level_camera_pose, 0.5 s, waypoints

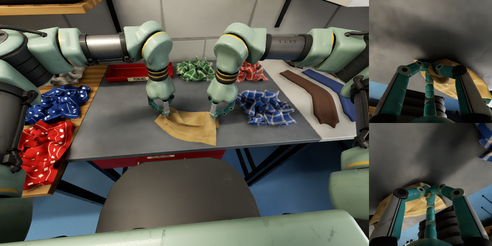R 120 382 347, 0 100 0, 41 0 -91, 1, tips 0 -10 143, 7 4 143, -7 4 142. L -78 383 362, 0 100 -1, 58 1 81, 1, tips 0 9 143, 8 -4 144, -6 -6 143. Base. Head -5 51. Camera 1207, 0 78 62, 100 0 0
R530595337500600500541500409001t500500500i500500500m500500500 L481596340500600499558501581001t500500500i500500500m500500500 B500500500 E500500

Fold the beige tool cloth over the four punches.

R532599337500600500541500409018t500519488i475486479m525485479 L481596340500600499558501581022t500479486i473515477m525517478
